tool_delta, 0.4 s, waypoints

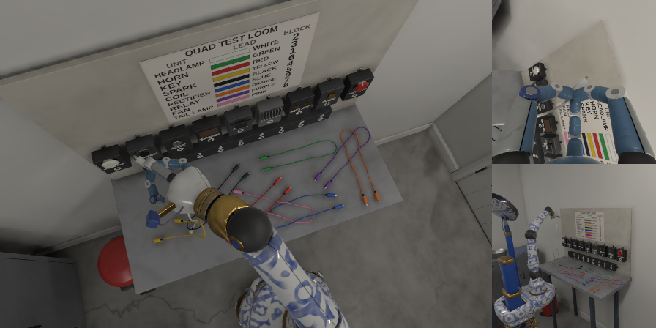R -193 637 207, -79 31 53, 36 -47 81, 0, tips 0 -8 134, 5 3 131, -7 7 134. Base. Camera 1225, 0 95 32, 100 0 0

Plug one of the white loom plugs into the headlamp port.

R532529500480497505504t500515488i486491487m518487482
